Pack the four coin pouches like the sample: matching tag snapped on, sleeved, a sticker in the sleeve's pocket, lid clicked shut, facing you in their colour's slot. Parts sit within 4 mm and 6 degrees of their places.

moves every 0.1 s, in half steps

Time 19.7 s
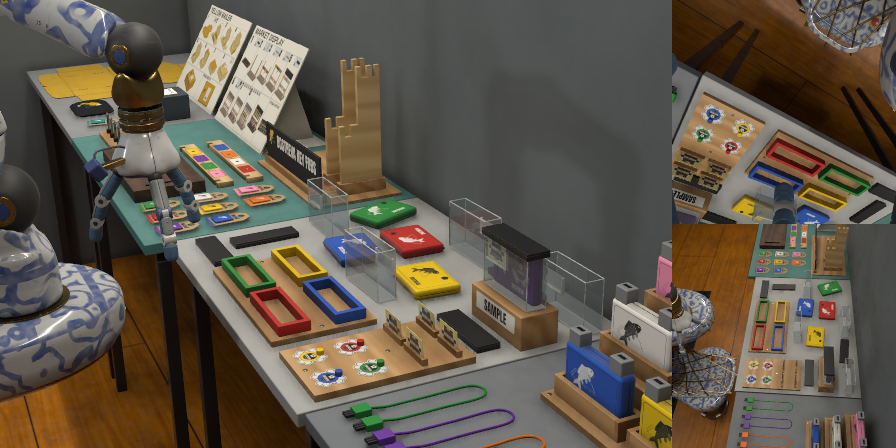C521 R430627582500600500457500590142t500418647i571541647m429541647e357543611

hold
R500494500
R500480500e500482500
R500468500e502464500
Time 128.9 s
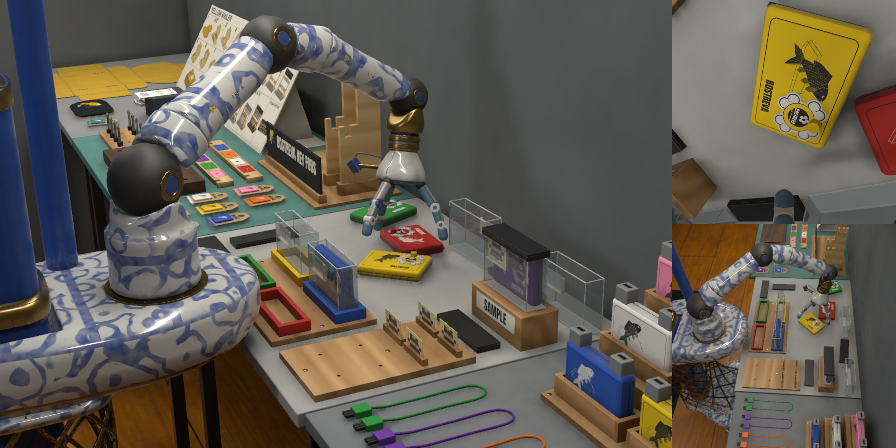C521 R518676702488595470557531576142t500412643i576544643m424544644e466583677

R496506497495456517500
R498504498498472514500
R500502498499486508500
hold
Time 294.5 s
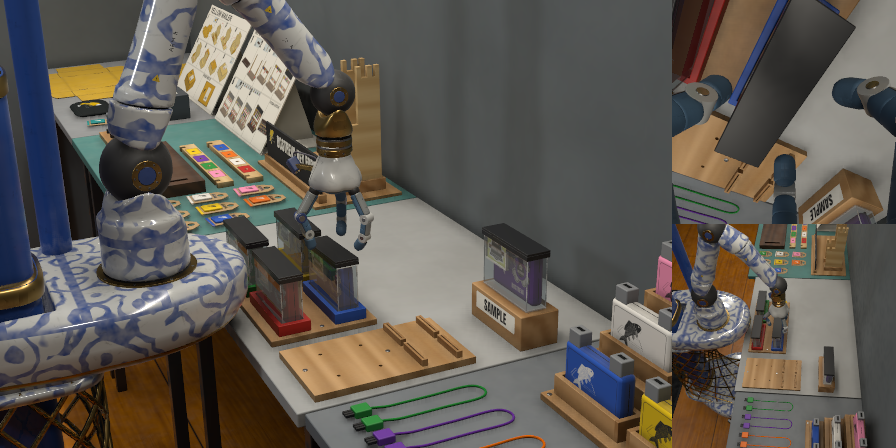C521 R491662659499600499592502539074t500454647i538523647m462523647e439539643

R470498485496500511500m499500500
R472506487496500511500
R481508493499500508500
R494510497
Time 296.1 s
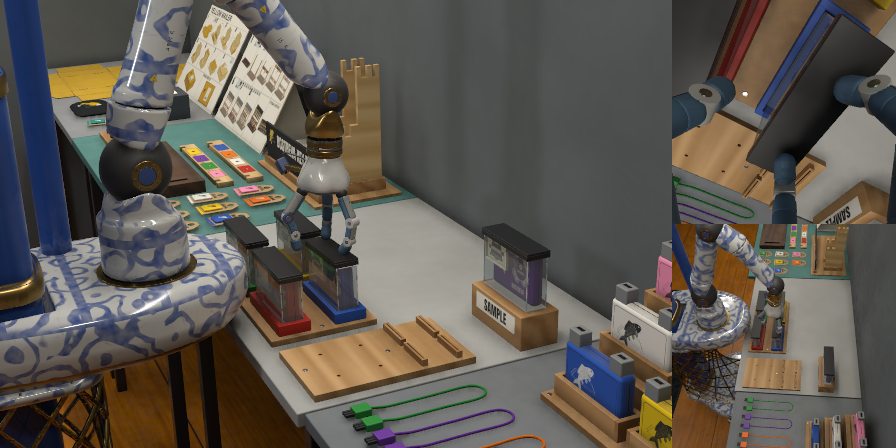C521 R485662657493600495592508539074t500455647i540523647m462523648e438539643

hold
Rm498499500
R500500500m500499498
hold
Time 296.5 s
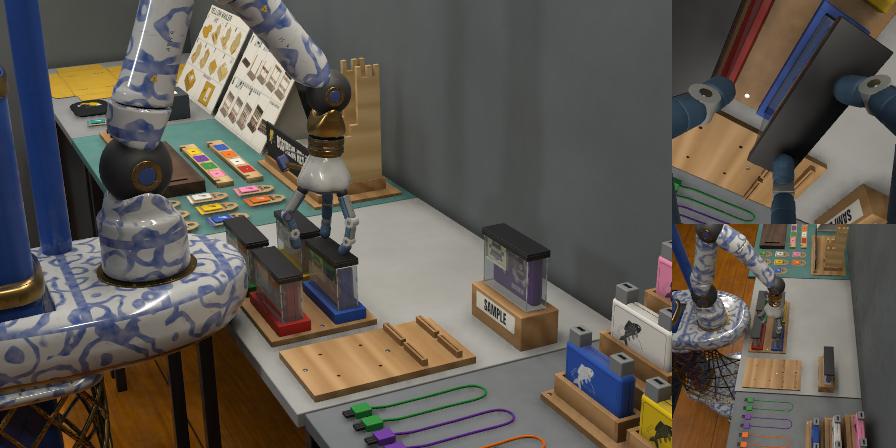C521 R485661657492600496592509539075t500455647i540523647m459522649e438539642

Rm501500498
Rm501500499
R500508500
R500516500
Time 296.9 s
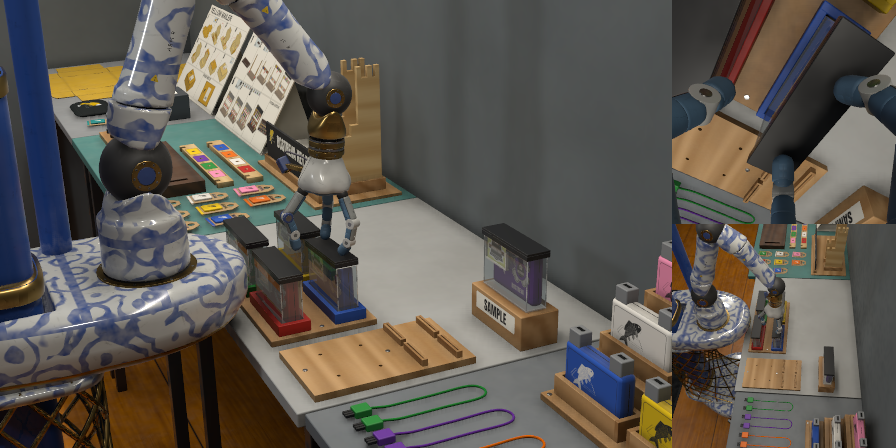C521 R485662657492600496592509539074t500455647i540523647m461521646e439539643

R500518500
R498524500m500502501
R498528500
R496532499
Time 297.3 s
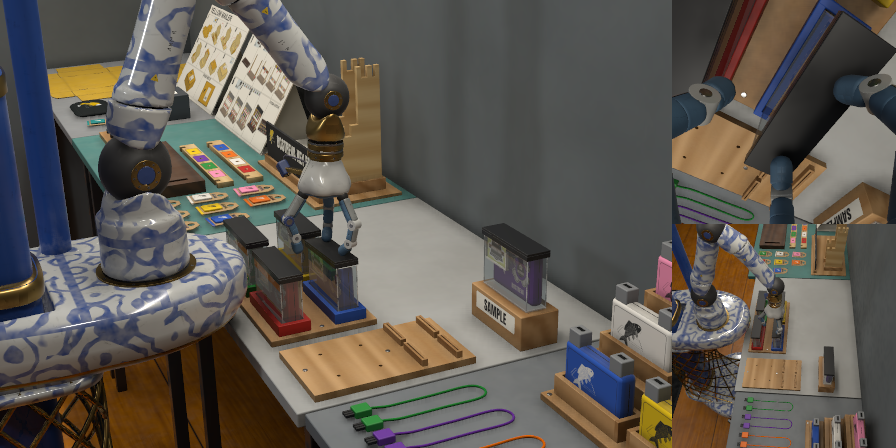C521 R486663657494600495592507539073t500455647i540522646m461520643e439539643

R496526499i499500500m499504504
R496518499m499505505
R496510501m499506506
R496502501m499507506
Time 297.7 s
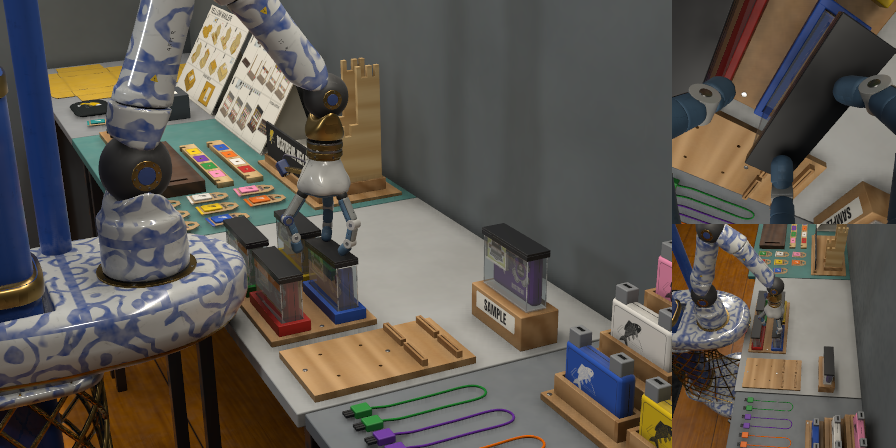C521 R486663657494600495592507539073t500455647i539522646m462520645e439539643

R496496499
R498494500m499506503
R500496500
hold
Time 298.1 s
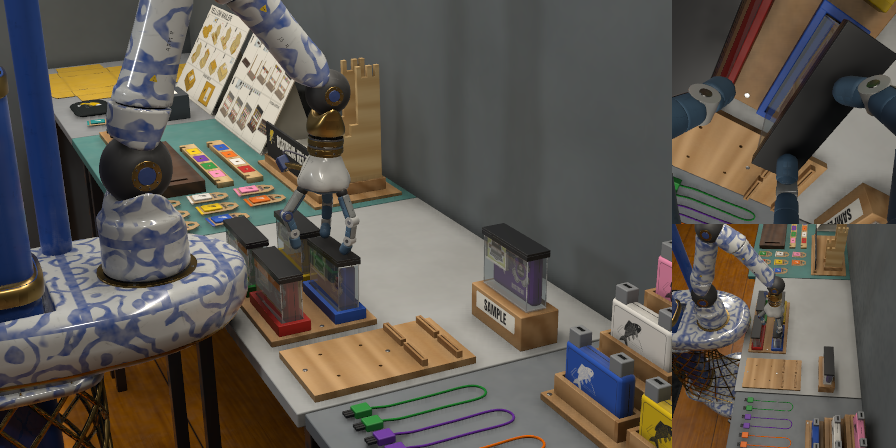C521 R485661657492600496592509539075t500455647i539522646m461526649e438539642

Rm499501499
Rm499500499
R500502500m499499498
R500508500m500497498
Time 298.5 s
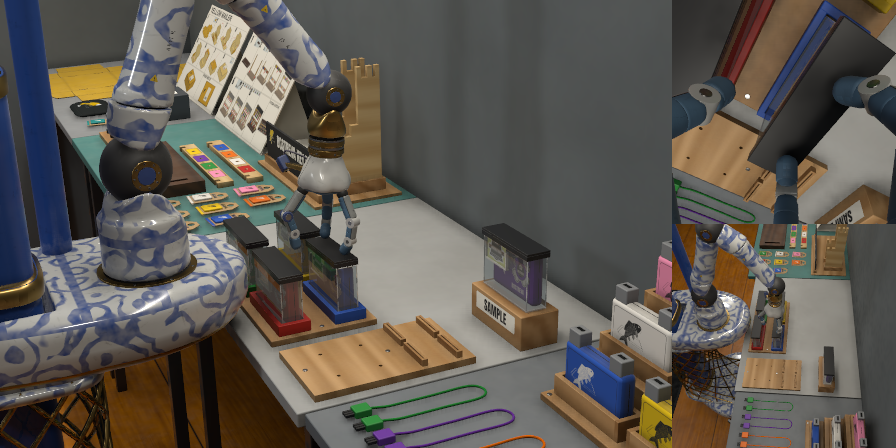C521 R485662657491600496592509539075t500455647i539522646m461525648e438539642

R500516500
R500522500m500498499
R498528500m500498501
R496534499
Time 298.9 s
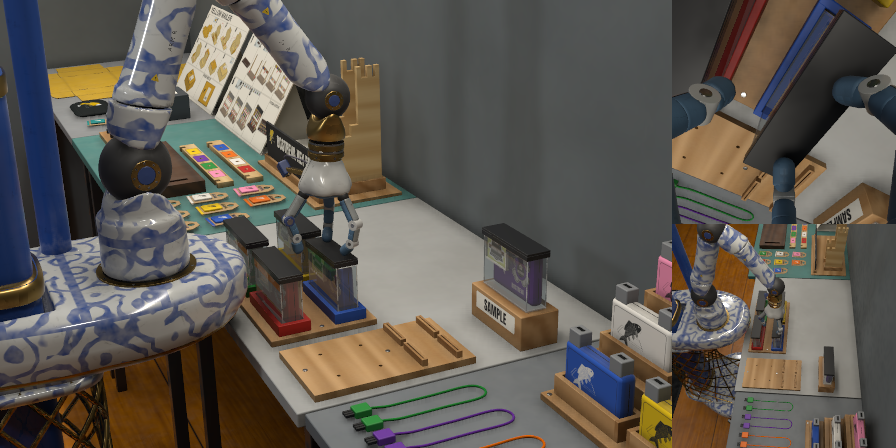C521 R486663657494600495592507539073t500455647i539522646m461522643e440539643

R494536499m499499504
R494530499m499500505
R494520499i500502502m499501506
R494510499m499501507
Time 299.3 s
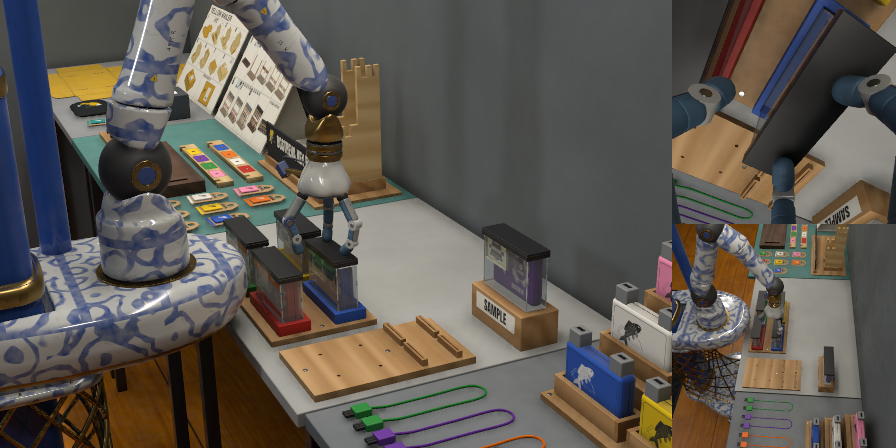C521 R486663657495600495592506539073t500455647i539522646m461522644e439539643

R494502499i500502502
R496496499m499501505
R496494499i500499500
R498496500m499500502
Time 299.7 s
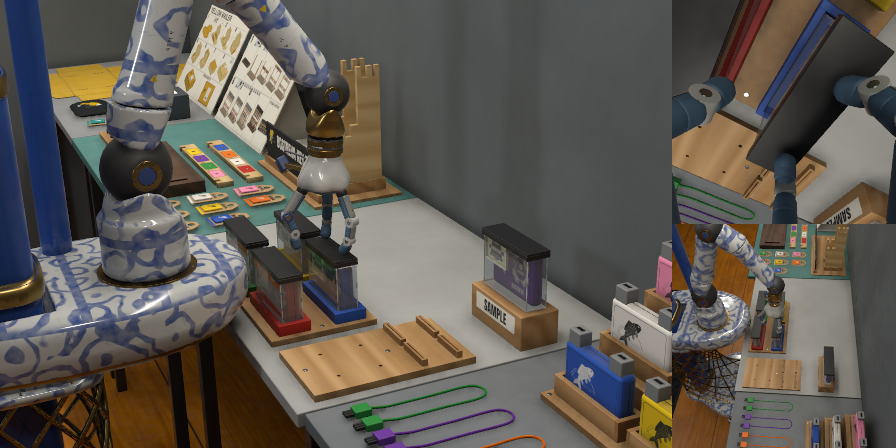C521 R485661657493600496592509539075t500455647i539523647m461524649e438539642

Rm499499501
Rm499499500
Rm499498499
Rm499498498
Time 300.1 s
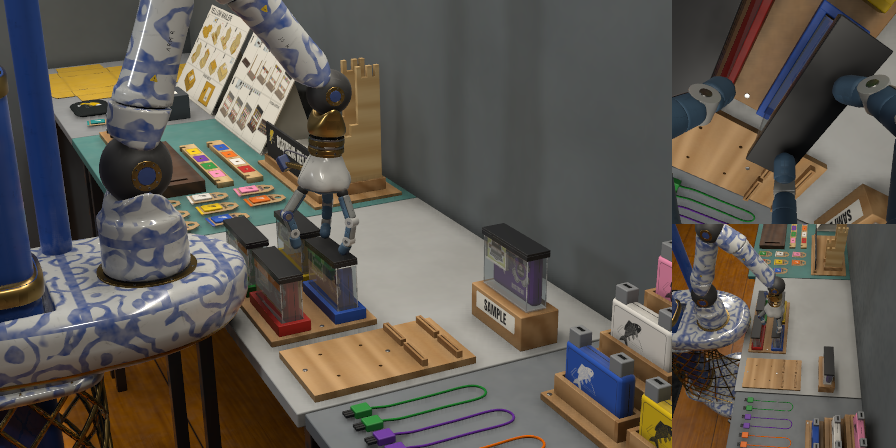C521 R485661657491600496592509539074t500455647i539522647m461523649e438539642

R500502500
R500504500m500500498
R500504500
R500504500
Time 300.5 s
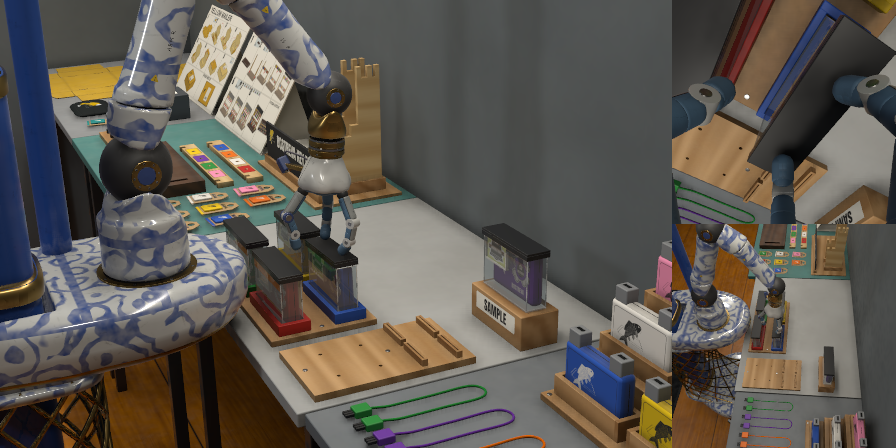C521 R485662657491600496592510539074t500455647i539522647m461522647e439539642

R500504498
Rm501501500
R501502496
Rm500501500
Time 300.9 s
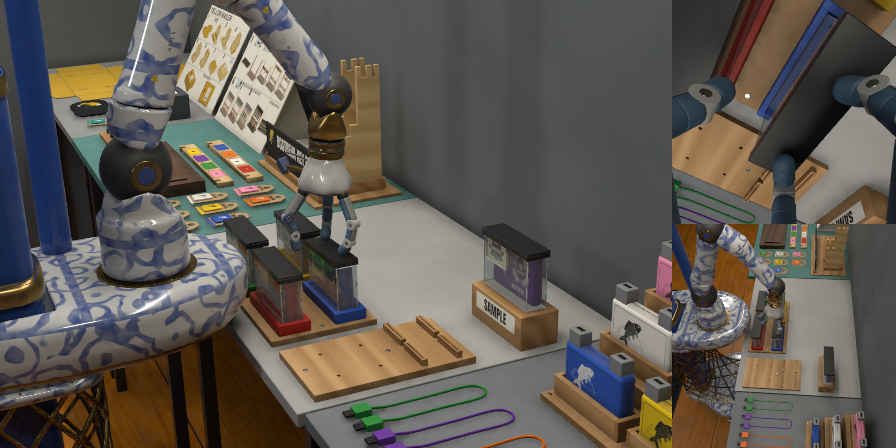C521 R485662656491600496592509539073t500455647i539522647m462522646e439539642

R503502496m499501500
R503502496
R501502496
R501502496m497502501
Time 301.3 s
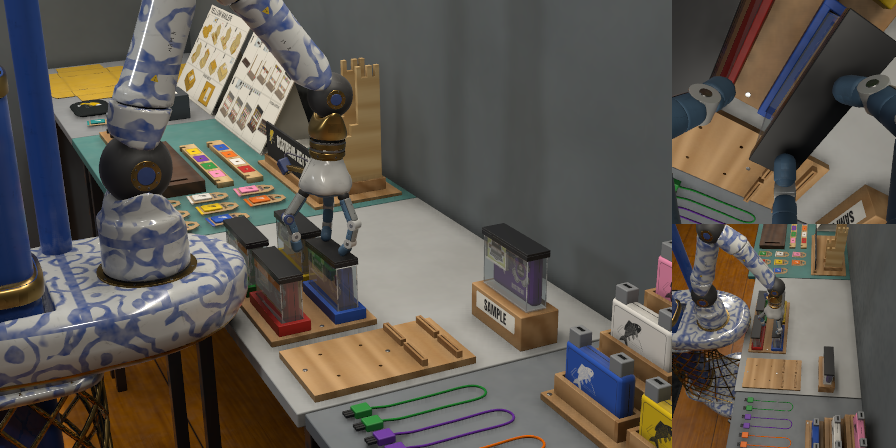C521 R486662655491600496592509539072t500455647i539522647m463522646e439539642

Rm496502501
hold
Rm495501501
hold
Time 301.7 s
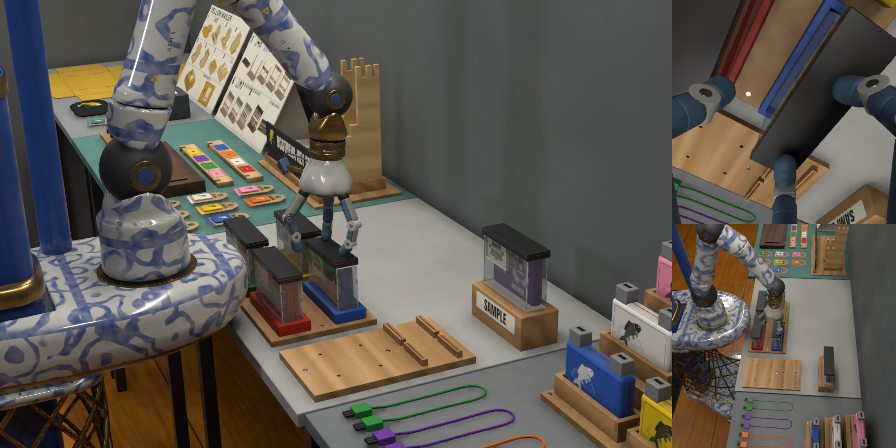C521 R486662655492600496592509539073t500455647i539522647m462522646e439539642

Rm495501501
hold
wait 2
Rm496501501
hold
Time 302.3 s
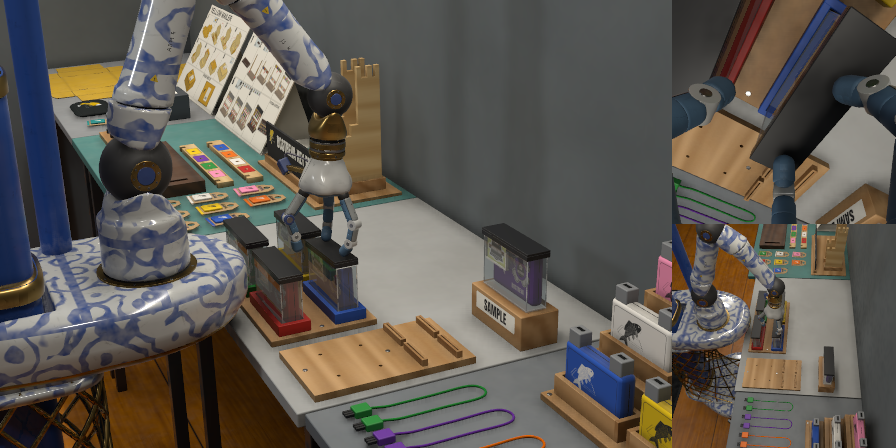C521 R486662655492600496592509539074t500455647i539522647m461522646e439539642

hold
hold
Rm496502501
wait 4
Rm496502501
Rm496502502
hold
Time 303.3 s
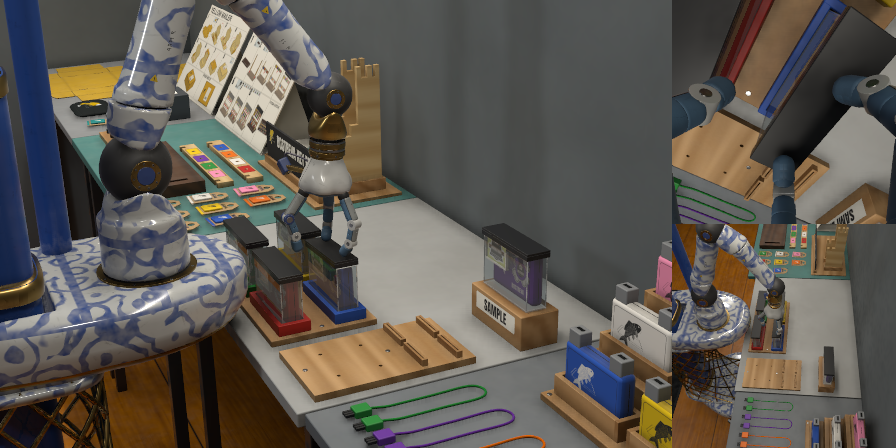C521 R486662655492600496592509539074t500455647i539522647m461522647e439539642

hold
Rm497502501
hold
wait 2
R500498500t500497500i502502499m494503500
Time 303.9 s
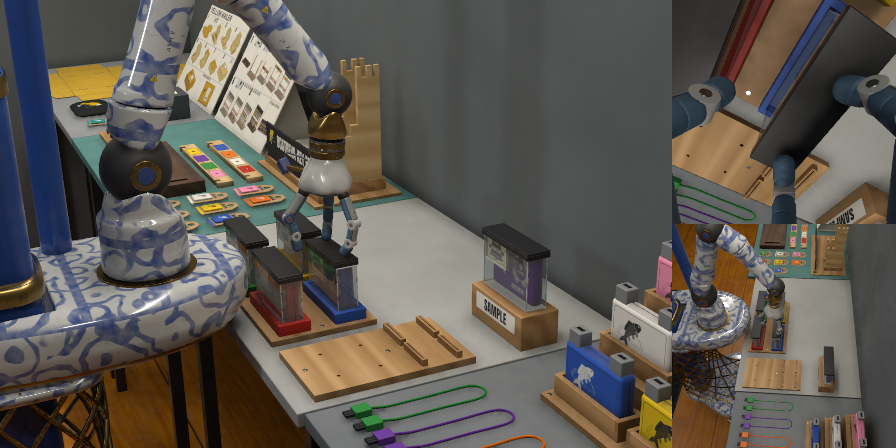C521 R486662655492600496592509539074t500455647i539522647m461523647e439539642

R502492500m493504500
R510494510503500496500m496502499
R521500520506500491500m501499499
R524502523506500489500i501500500m503498499
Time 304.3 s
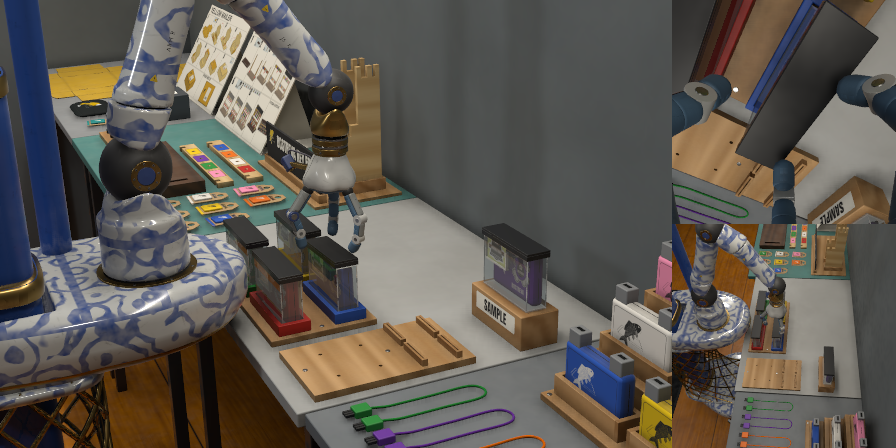C521 R489661658496600498592504539081t500453646i541524646m456525647e439539642

R525504521504500490500
R514512513503500494500
R503518505
R500516500500500498500
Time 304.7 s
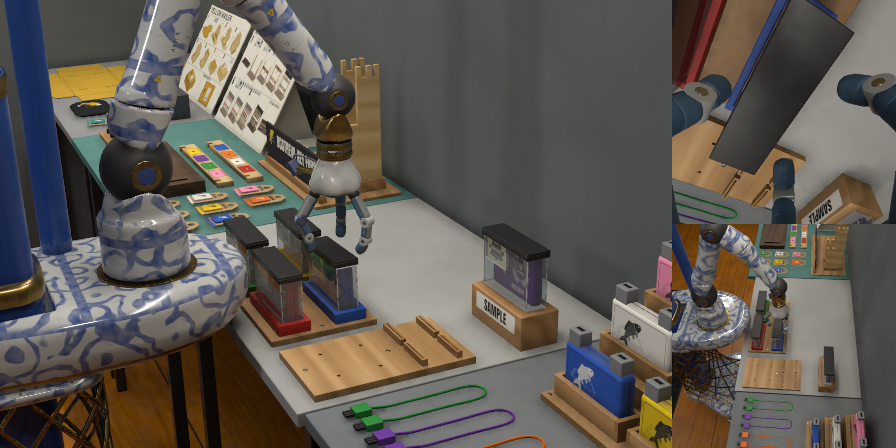C521 R492664661499600500592501539080t500452647i541524646m458524646e441540644

R500512500
R500510500
R500508500
R500504500
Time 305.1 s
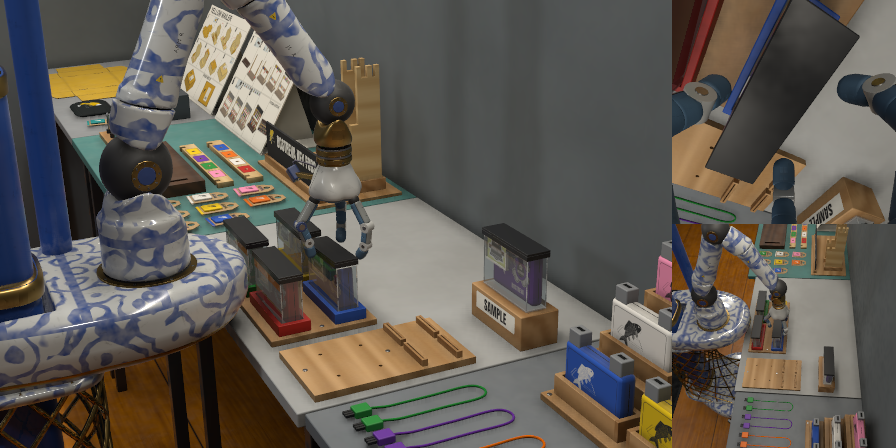C521 R492666661500600500592500539080t500452647i541524646m458524646e443540645

R500502500
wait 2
R498500500t500503500i498499500m503499500
R498502500t500508500i493496500m507496500
Rt500512500i490494500m510494500
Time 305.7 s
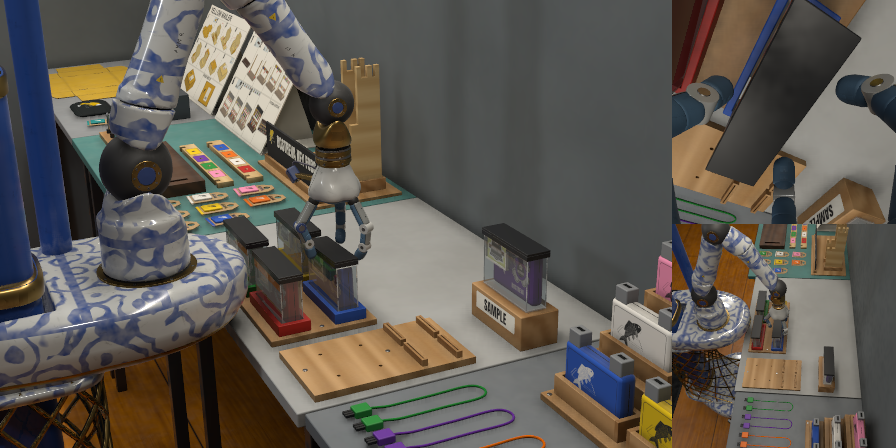C521 R491667661500600500592500539074t500456647i539523646m461523646e443541645

R498502498t500512500i490494500m510494500
R498502498t500512500i490494500m510494500
R498502500t500501500i499499500m501499500
R500502500t500505498i496496498m504497498
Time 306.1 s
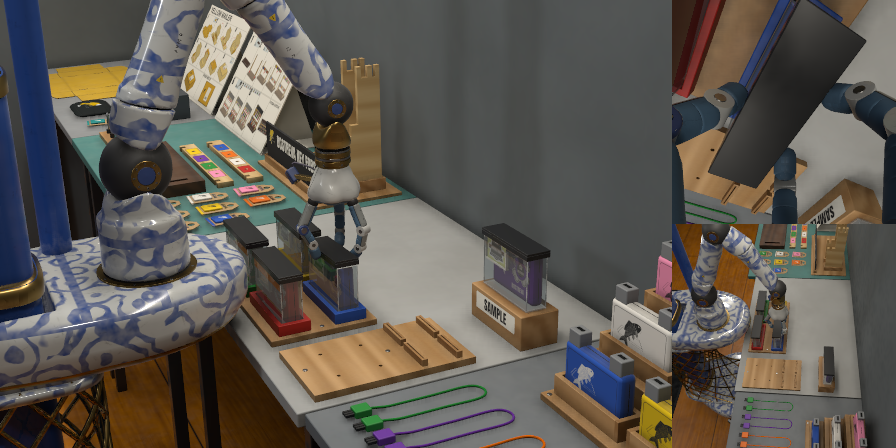C521 R491667660500600500592500539057t500464648i531519647m469519647e443541645

Rt500509497i491493497m508493497
Rt500513496i489492496m511492496
hold
Rt500515496i493491498m508491498
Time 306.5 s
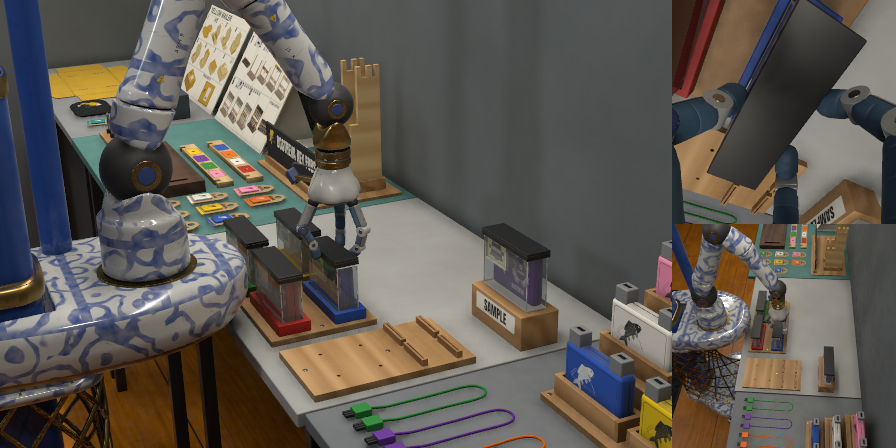C521 R491667660500600500592500539050t500464647i526518645m473518645e443541645

Rt500514496i494491498m506491498
R500496500i495490498m506490498
R500494500500500502500
R502496498
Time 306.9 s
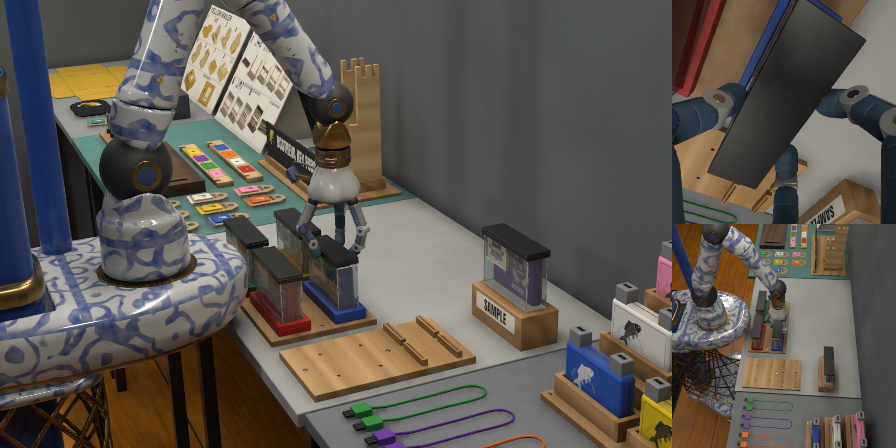C521 R491667660500600500592500539050t500464647i526517646m474518646e443541645

R503498494i495490497m505489497
R503500494500500502500
R503502494
R503502496502500502500t500514496i496489497m504490497
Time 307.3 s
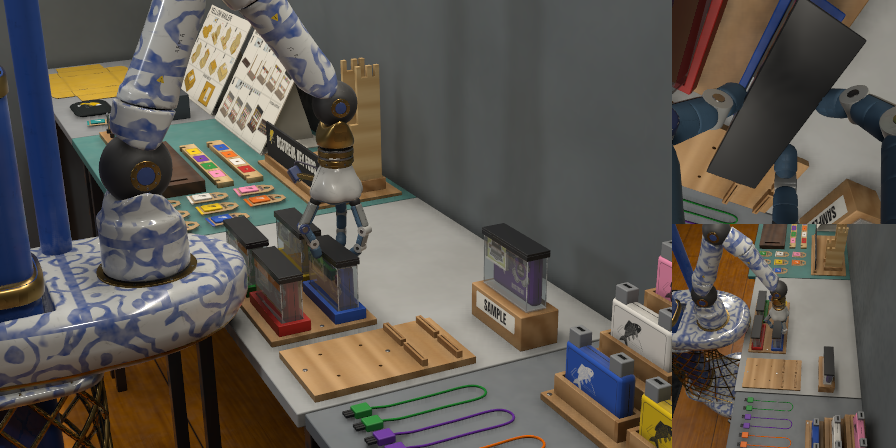C521 R492667659498600500592502539050t500464647i526517645m473517646e444541645

R500504498504500503500
R500504498506500501500i491493497m509493497
R502504498506500501500
R500504498
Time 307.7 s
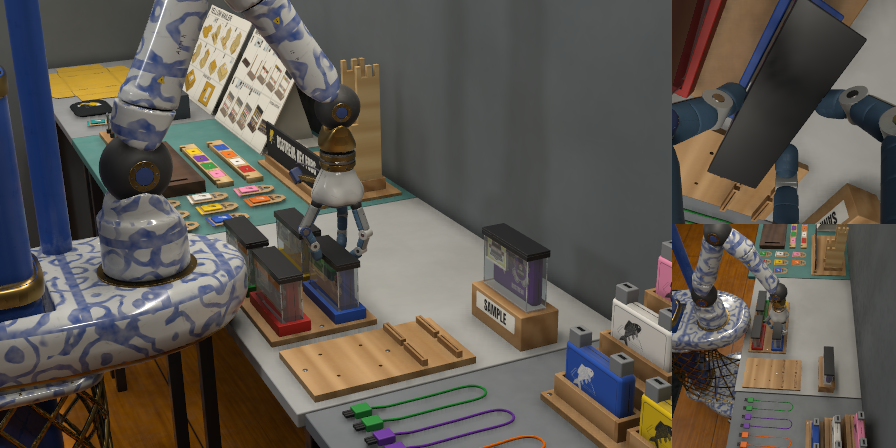C521 R492667659497600503592502539048t500464647i524517645m476518645e445541643

hold
R500502500i495492497m505491497
R500502500
hold
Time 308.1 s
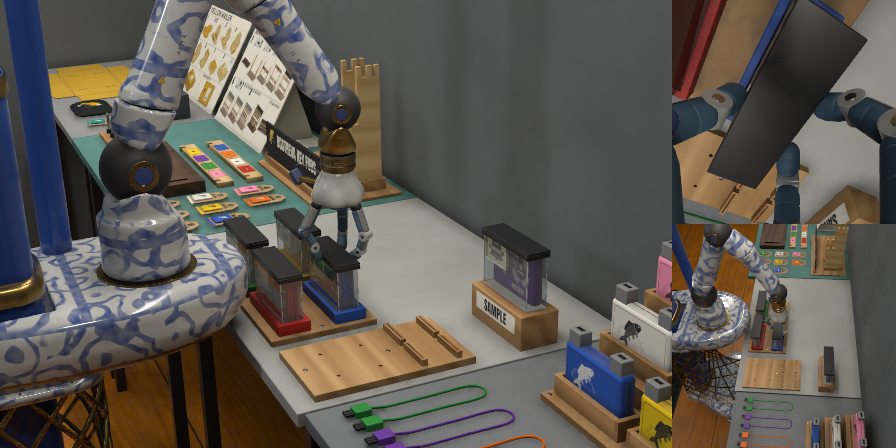C521 R492668659497600504592502539047t500464646i523517645m477517645e445541644

hold
Rt500507499i498496499m502495499
Rt500499500i499500500m500500501
R500498500i501500500m499500500
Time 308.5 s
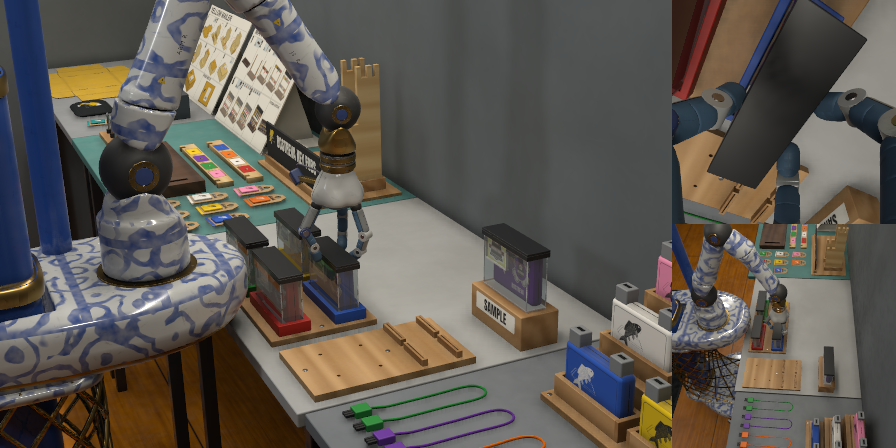C521 R492668659497600503592502539048t500463647i524518645m476518645e445541644

Rt500499500i501501500m499501500
Rt500499500i502501500m498501500
Rt500498500i503501500m497501500
Rt500491500i511504501m488504501
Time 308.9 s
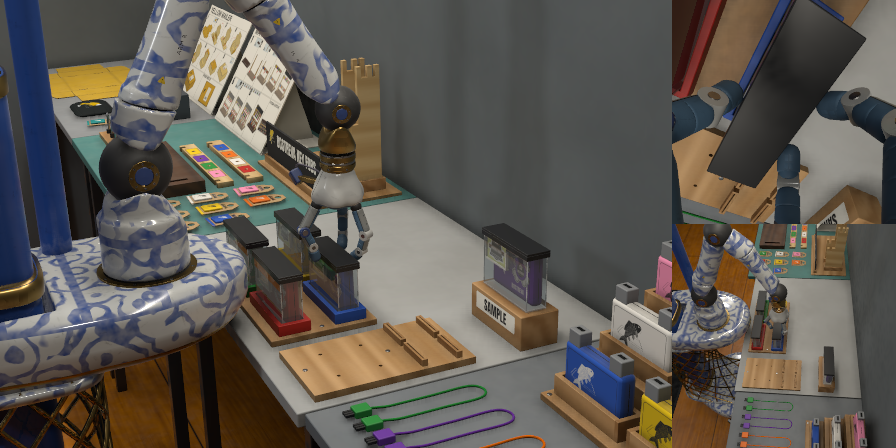C521 R492668659497600504592502539054t500460647i526519645m474519645e445541644

R500496500t500492500i512504501m488504501
R500476500t500496500i510503501m490503501
R498460498500500502500t500501500i506501501
R487468494497500504500m497500500
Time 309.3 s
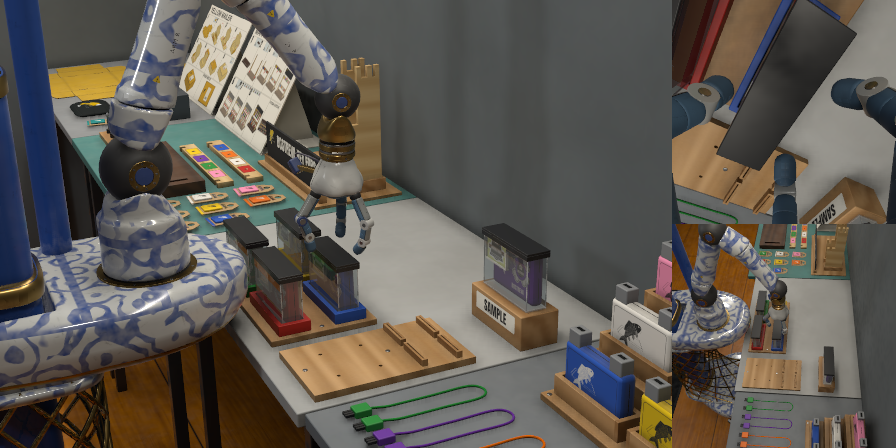C521 R491662659496600503592502539073t500455647i538522647m462523647e442540642

R475486492493500505500
R469500491489500506500
R469506491489500506500
R483508493495500505500
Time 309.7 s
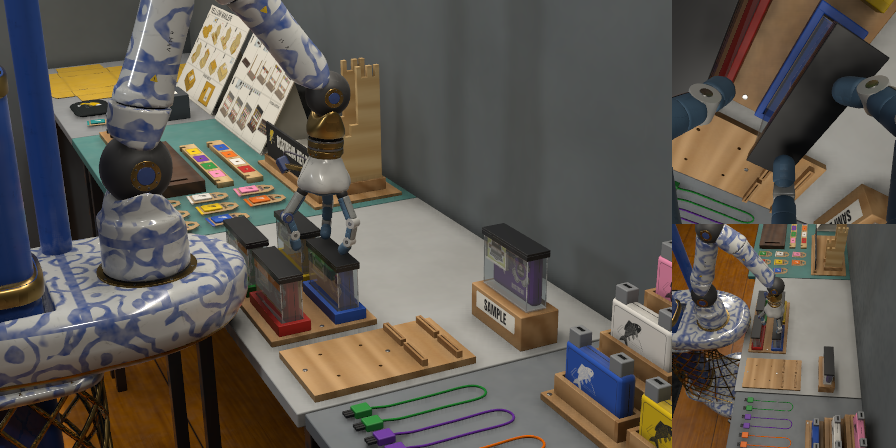C521 R485662657492600496592509539073t500455647i538522647m461522646e438539642

R494508497
R500510500
R500512500
R500514500
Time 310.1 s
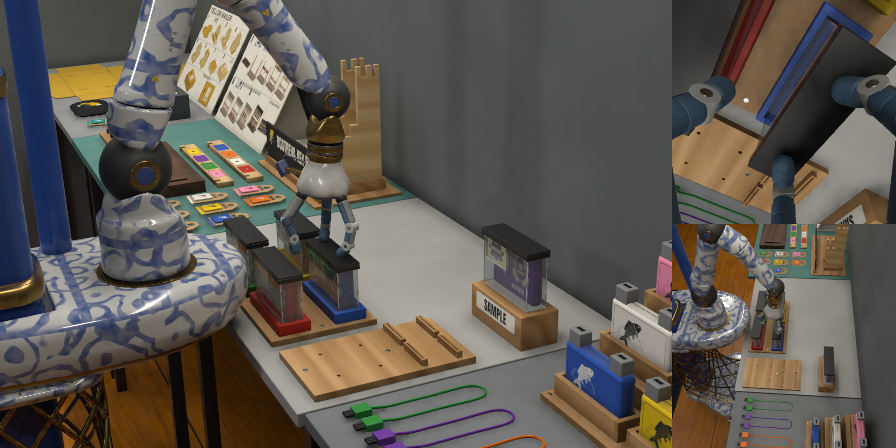C521 R485664657492600497592509539073t500455647i539522646m461522646e440539643

R498518500
R498518500m500501501
R498518498i501502501
R498514498
